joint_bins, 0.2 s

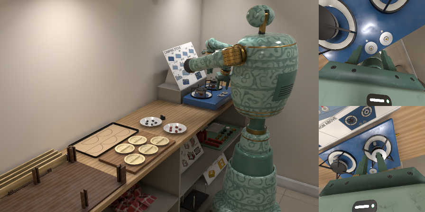R joints 72 15 -62 75 111 -131 89, 530 -89 1041, 0 1 -100, 18 -98 -1, 26. L joints 74 12 -94 115 88 -107 114, 343 -30 976, 23 -10 -97, -39 -92 0, 55. Torso joints 415. Base. Camera -1162 1623 1706, 75 -55 -37, -59 -81 0

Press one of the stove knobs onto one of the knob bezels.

128 128 128 128 128 128 128 61 140 122 131 116 164 123 151 101 128 128 128 128
